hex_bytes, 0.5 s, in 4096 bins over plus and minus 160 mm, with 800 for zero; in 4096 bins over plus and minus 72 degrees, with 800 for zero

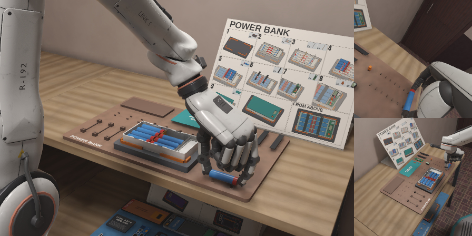R 126 490 769, 0 100 0, 88 0 -48, 38, tips 21 25 177, 22 106 178, 9 61 92, -14 58 82, -30 59 75. Camera 527, 2 43 90, 100 -4 0

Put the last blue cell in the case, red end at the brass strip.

84F7575AD80B7FC671D2D8008008008008008008008187ED8058157FD800800800
